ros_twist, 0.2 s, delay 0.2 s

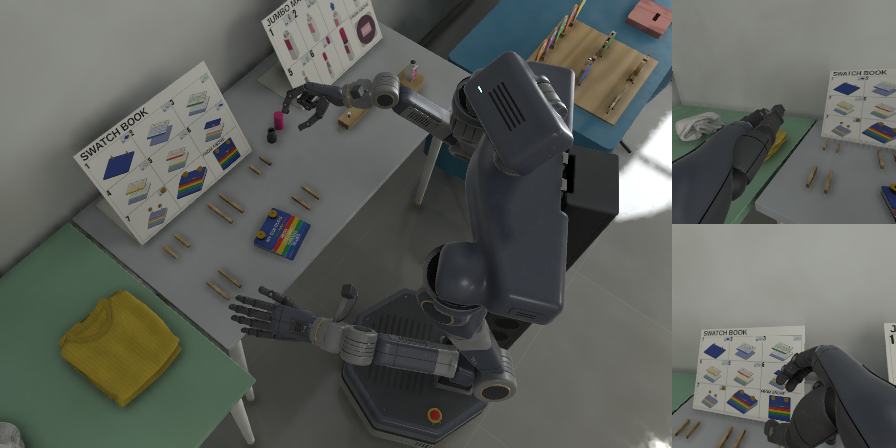R 503 -246 1063, 54 56 -63, 83 -48 29, 42, tips 15 19 124, 24 75 125, 6 75 126, -10 41 66, -21 39 59. L 423 207 960, 50 -50 -71, -86 -31 -40, 29, tips 55 -104 74, 27 -143 97, 5 -153 102, -18 -145 97, -40 -123 85. Base. Camera 229 691 2226, 8 -49 -87, -97 -23 5

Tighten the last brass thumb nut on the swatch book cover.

right_twist: {linear: {x: -0.002, y: -0.003, z: 0.003}, angular: {x: 0.00, y: 0.00, z: 0.00}}
right_gripper: {position: 0.042}
right_thumb: {thumb_x: 0.000, thumb_y: 0.000, thumb_z: 0.000}
right_index: {index_x: 0.000, index_y: 0.000, index_z: 0.000}
right_middle: {middle_x: 0.000, middle_y: 0.000, middle_z: 0.000}
right_ring: {ring_x: 0.000, ring_y: 0.000, ring_z: 0.000}
right_little: {little_x: 0.000, little_y: 0.000, little_z: 0.000}
left_twist: {linear: {x: 0.030, y: 0.118, z: 0.067}, angular: {x: -0.41, y: -0.01, z: 0.19}}
left_gripper: {position: 0.029}
left_thumb: {thumb_x: 0.000, thumb_y: 0.000, thumb_z: 0.000}
left_index: {index_x: 0.000, index_y: 0.000, index_z: 0.000}
left_middle: {middle_x: 0.000, middle_y: 0.000, middle_z: 0.000}
left_ring: {ring_x: 0.000, ring_y: 0.000, ring_z: 0.000}
left_little: {little_x: 0.000, little_y: 0.000, little_z: 0.000}
cmd_vel: {linear: {x: 0.000, y: 0.000}, angular: {z: 0.00}}
